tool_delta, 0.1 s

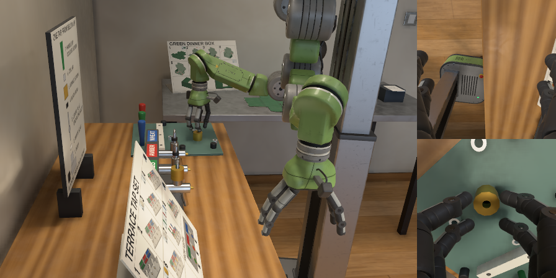R -15 580 1494, 0 100 0, -45 0 -89, 30, tips 18 -23 147, 18 23 147, -18 23 147, -18 -23 147. L 204 460 673, 0 100 0, -100 0 -7, 126, tips 18 74 147, 18 -74 147, -18 -74 147, -18 74 147. Base. Camera 648, 2 39 92, 100 -4 0

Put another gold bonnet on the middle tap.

R500500504500500500501t500500500i500500500m500500500r500500500 B500500500
